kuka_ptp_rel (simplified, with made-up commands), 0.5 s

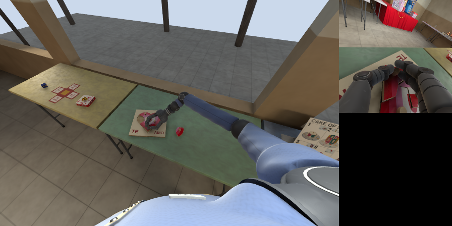R joints 41 28 -55 79 -67 16 82, 706 53 60, -22 85 -48, 84 42 35, 3, tips 0 -14 177, 15 7 176, -15 16 178. Torso joints 850. Base. Head -10 50. Camera 133 -19 881, 63 -11 -77, -17 -99 0

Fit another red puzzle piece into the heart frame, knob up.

PTP_REL {A1 -1.14, A2 0.07, A3 0.69, A4 -0.26, A5 1.11, A6 1.15, A7 -0.83}
GRIP(0.4)
